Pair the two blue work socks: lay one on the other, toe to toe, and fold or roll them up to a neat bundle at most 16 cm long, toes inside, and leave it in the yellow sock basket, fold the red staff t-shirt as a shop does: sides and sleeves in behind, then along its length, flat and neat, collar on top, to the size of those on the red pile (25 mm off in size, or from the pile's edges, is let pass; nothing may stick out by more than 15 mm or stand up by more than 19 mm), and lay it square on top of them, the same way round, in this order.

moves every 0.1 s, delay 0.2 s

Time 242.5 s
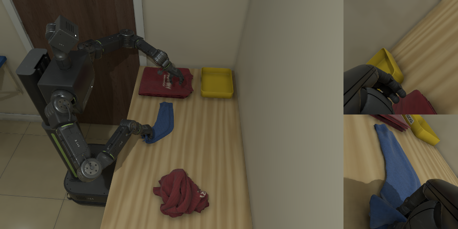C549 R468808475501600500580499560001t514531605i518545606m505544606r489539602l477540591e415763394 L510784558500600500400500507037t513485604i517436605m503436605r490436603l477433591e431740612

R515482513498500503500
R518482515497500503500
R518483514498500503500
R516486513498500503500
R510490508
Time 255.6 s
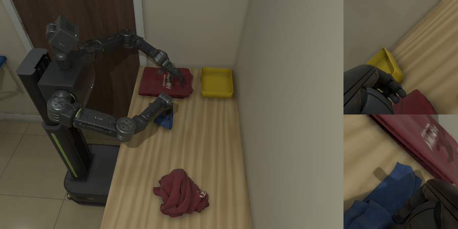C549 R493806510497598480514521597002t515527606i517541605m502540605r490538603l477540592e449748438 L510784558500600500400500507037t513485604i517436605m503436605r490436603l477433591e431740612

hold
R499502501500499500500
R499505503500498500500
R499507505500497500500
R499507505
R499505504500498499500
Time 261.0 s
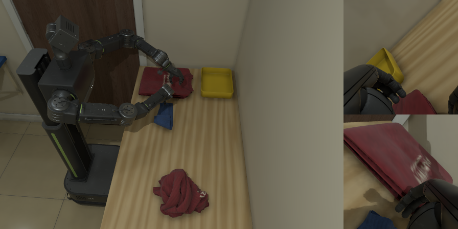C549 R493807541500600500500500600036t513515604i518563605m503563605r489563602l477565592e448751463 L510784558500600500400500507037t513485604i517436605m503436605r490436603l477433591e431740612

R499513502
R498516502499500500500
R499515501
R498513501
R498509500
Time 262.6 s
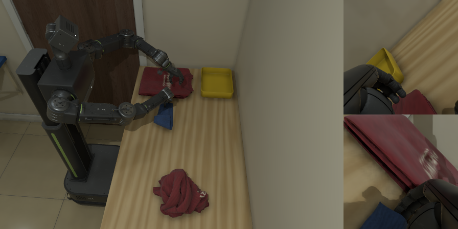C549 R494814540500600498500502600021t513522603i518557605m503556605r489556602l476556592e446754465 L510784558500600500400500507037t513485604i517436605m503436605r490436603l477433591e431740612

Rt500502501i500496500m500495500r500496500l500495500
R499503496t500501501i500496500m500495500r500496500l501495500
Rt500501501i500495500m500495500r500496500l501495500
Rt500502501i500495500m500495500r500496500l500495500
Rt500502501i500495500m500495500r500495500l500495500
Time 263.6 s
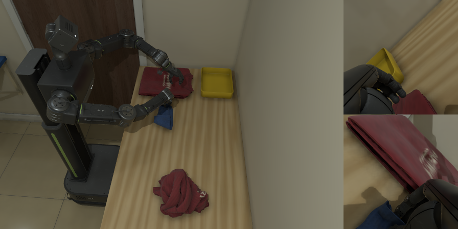C549 R493813539500600498500502600003t512529605i518545606m503545607r489544602l476542592e446754464 L510784558500600500400500507037t513485604i517436605m503436605r490436603l477433591e431740612

Rt502519494i499492497m501494497
Rt503530487i498488494m501492495
Rt504534483i498485492m501490494r500499500
Ri497484492m501489494
Rt505533484
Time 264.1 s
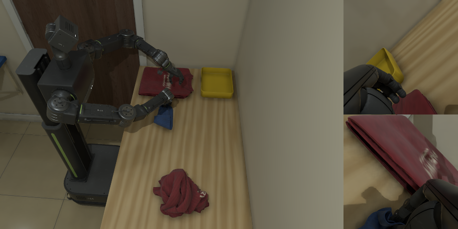C549 R493814539500600498500502600000t512531605i519541605m502543606r490538602l477540592e446754463 L510784558500600500400500507037t513485604i517436605m503436605r490436603l477433591e431740612

hold
hold
R498500498
R498497497501500500500
R498492495503500500500
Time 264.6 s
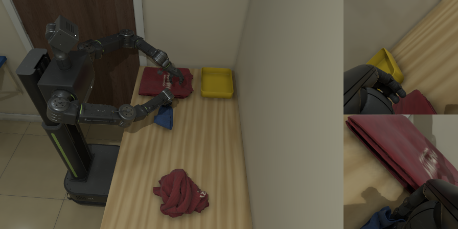C549 R494814538500600498500502600000t513532605i519543606m507544607r490538602l477540592e446754463 L510784558500600500400500507037t513485604i517436605m503436605r490436603l477433591e431740612

R498488494
R498485493504500500500
R497484492504500500500
R497484489504500500500
R498483486504500500500e503495479
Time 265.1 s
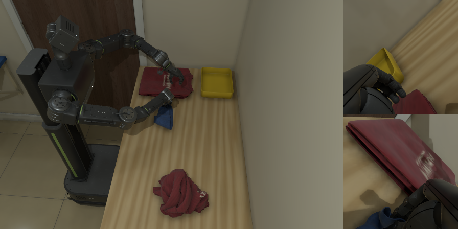C549 R493809537500600503500497600000t513533605i519543606m507544607r490538602l477540592e447754457 L510784558500600500400500507037t513485604i517436605m503436605r490436603l477433591e431740612

R498483482504500500500e502495475
R498483479504501500500e501496473
R498484478504501500500e500498473
R498486480504501500500e500498477
R499491486
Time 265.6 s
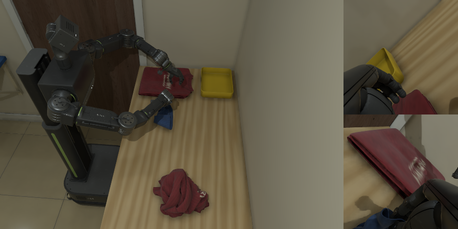C549 R493803531501600508501492600000t513533605i519543606m507544607r490538602l477540592e448752446 L510784558500600500400500507037t513485604i517436605m503436605r490436603l477433591e431740612

R499495493
hold
hold
hold
hold
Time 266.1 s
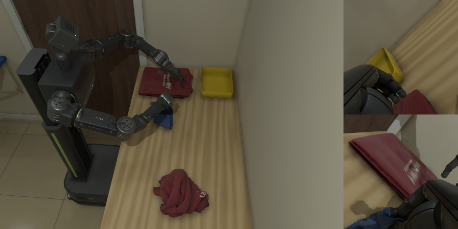C549 R493800527501599510502490599000t513533605i519543606m507544607r490538602l477540592e448751442 L510784558500600500400500507037t513485604i517436605m503436605r490436603l477433591e431740612

R498499493502500500500
R498497486503500500500
R497496479505501500500
R498496476506501500500
R497497475507501500500
R497498475507501500500
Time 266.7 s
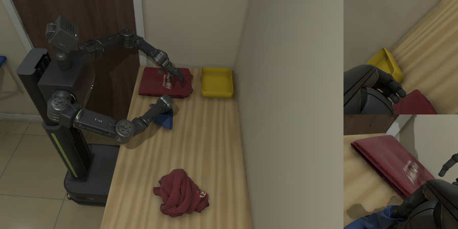C549 R493799521501599515502485599000t513533605i519543606m507544607r490538602l477540592e447753435 L510784558500600500400500507037t513485604i517436605m503436605r490436603l477433591e431740612

R498500476506501500500
R498503478506502500500
R498507479506502500500
R497511480507501500500
R498513481507501500500
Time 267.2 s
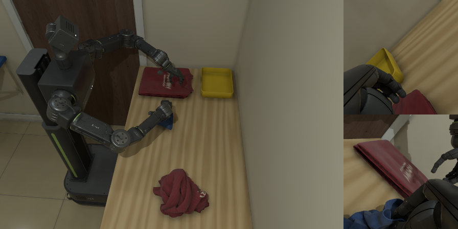C549 R492800512501597524504476597000t513533605i519543606m507544607r490538602l477540592e442757425 L510784558500600500400500507037t513485604i517436605m503436605r490436603l477433591e431740612

R498514482506502500500
R498513484506502500500
R498511487505501499500
R498507491
hold
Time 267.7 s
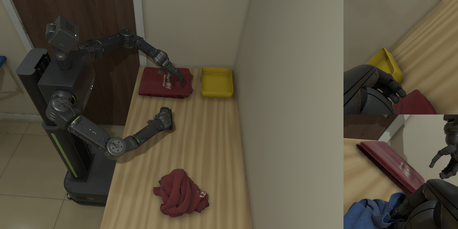C549 R492805505502594533506467594000t513533605i519543606m507544607r490538602l477540592e437763420 L510784558500600500400500507037t513485604i517436605m503436605r490436603l477433591e431740612

hold
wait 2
R499499499
R499499497501501500500t503527487i497486494m497490495r499503500l500502500
R498499495t501510495i498498498m497499497r499508500l498509501
R498499493502500500500t500493499i499511499m497512499r500515501l499517501
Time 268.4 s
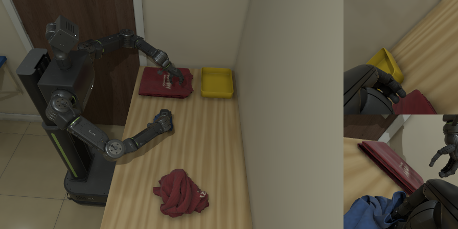C549 R492806504503594534506466594000t513533605i519543606m507544607r490538602l477541592e436764420 L510784558500600500400500507037t513485604i517436605m503436605r490436603l477433591e431740612

R498499491502500500500t501487499i500516500m498513499r500515500l500518500
R498499491502500500500t501484500i500516499m498515499r501509499l501512499
R498499493502500500500t500489501i500508500m499507500r500508499l501506499
R498499495t500494501m500502500e500498497
Ri500499500l501501500
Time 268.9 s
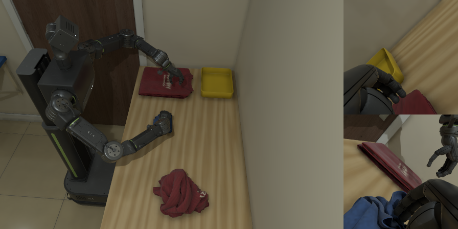C549 R492806501503593537507463593027t513520604i518560605m503560605r489555602l476560592e434765417 L510784558500600500400500507037t513485604i517436605m503436605r490436603l477433591e431740612

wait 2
Rt499499500
hold
Rt499500500
R499498498
R498496494500502500500
R498493490499503500500
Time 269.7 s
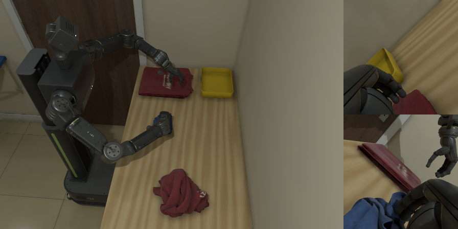C549 R492806500503593537507463592028t512519604i518559605m503559605r489559602l477561592e434765416 L510784558500600500400500507037t513485604i517436605m503436605r490436603l477433591e431740612

R497491486498504500500
R498490484498505500500t501500500
R497489482498505500500t501501500
R497488480498506500500
R497488479497508500500t500501500
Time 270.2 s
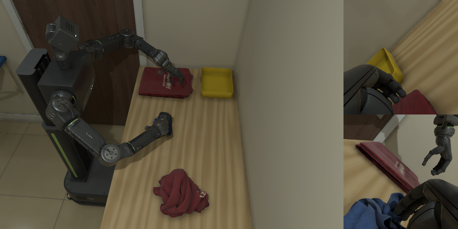C549 R491803495505594535512465593028t513519604i518559605m503559605r489559602l477561592e432762411 L510784558500600500400500507037t513485604i517436605m503436605r490436603l477433591e431740612

R497487477497510501500
R497487474497511501500
R497486470496513501500
R497485468496515502500
R498485466495516502500
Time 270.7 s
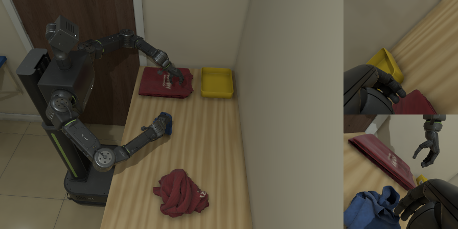C549 R490798485509595529526469592027t513520604i518559605m503559605r489559602l477561592e427757401 L510784558500600500400500507037t513485604i517436605m503436605r490436603l477433591e431740612

R498485465495517502500e485478476
R498485465495517502500e485478478
R498485465496518503500e484479479
R498485466496518503500
R498485467496518503500
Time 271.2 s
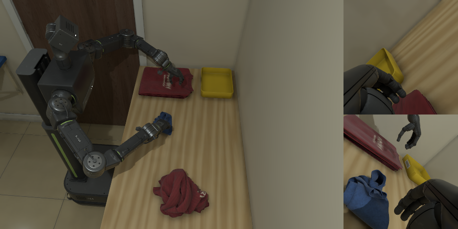C549 R490791468512597519552477583027t513520604i518559605m503559605r489559602l477561592e421748390 L510784558500600500400500507037t513485604i517436605m503436605r490436603l477433591e431740612

R498486468496517503500
R498487470496515503500
R498489473497514503500
R499490477497512503500
R499492483498509502500
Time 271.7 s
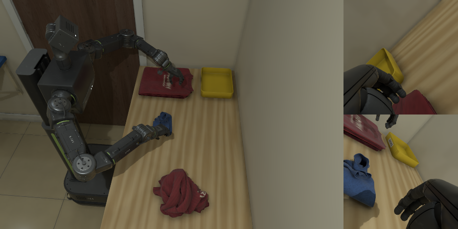C549 R490786456511599512569483570027t513520604i518559605m503559605r489559602l477561592e414742384 L510784558500600500400500507037t513485604i517436605m503436605r490436603l477433591e431740612

R499495490
hold
hold
hold
hold
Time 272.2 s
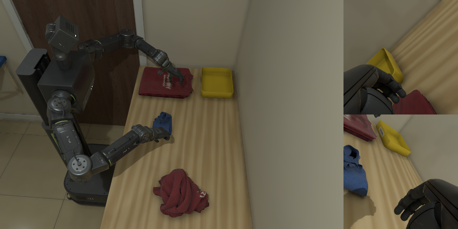C549 R490784452510599509575486565027t513520604i518559605m503559605r489559602l477561592e412741383 L510784558500600500400500507037t513485604i517436605m503436605r490436603l477433591e431740612

hold
R499500501
hold
hold
R499499501
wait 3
R499500509500496500500t500497500i500503500m500503500r500503500l500503500
R499501519500492499500t500491500i500508500m500509500r500509500l500508500
R500502530501487499500t500486500i500514500m500514500r500514500l500514500
R500503536501485499500t500483500i500517500m500517500r500516501l500513499
R500503541501482499500t500482500i500518500m500518500r501515500l500512496
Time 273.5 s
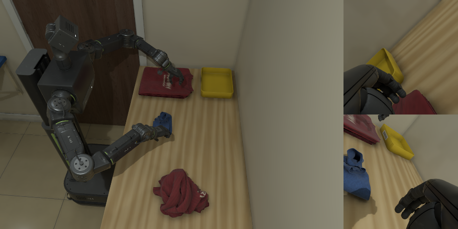C549 R490785457510599510569485571042t513512605i518567605m503567605r489567602l477570592e415742385 L510784558500600500400500507037t513485604i517436605m503436605r490436603l477433591e431740612

R500503544501481499500t500482499i500516499m500517500r500517500l500512495
R500504546501480499500e529506525
R500504547502480499500i500505499r500507500l499508496
R500505545502481499500r500502500
R500505543501481499500
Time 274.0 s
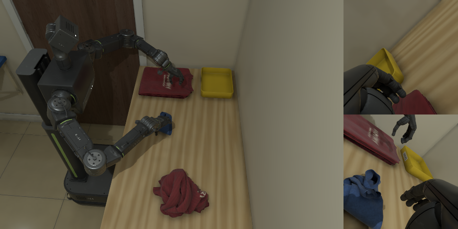C549 R490787477507599515545483588081t513490603i518589604m503589606r489589602l476586587e427745394 L510784558500600500400500507037t513485604i517436605m503436605r490436603l477433591e431740612

R500507542501482499500
R500510541500483500500
R500513540500484500500
R500515538500484500500
R500515534501486499500
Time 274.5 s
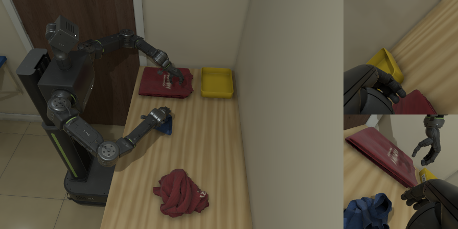C549 R491790494503599517523483596081t513489603i518590604m503589606r489590602l476588586e437750408 L510784558500600500400500507037t513485604i517436605m503436605r490436603l477433591e431740612

R499513529501488499500
R499508519500492499500
hold
hold
hold
